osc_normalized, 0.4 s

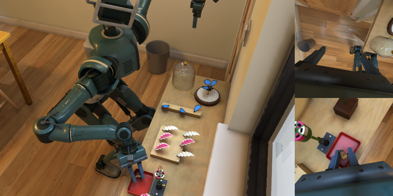R 350 -509 45, 40 -36 -84, -72 -69 -4, 25. L 357 421 248, 0 0 -100, 0 -100 0, 110. Base. Camera 570 -1022 1084, -23 66 -72, 94 34 0

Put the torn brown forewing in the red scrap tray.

[0.000, -0.001, -0.006, 0.009, 0.002, -0.001, 0.30, 0.000, 0.000, 0.000, 0.000, 0.000, 0.000, -1.00, 0.000, 0.000, 0.000]
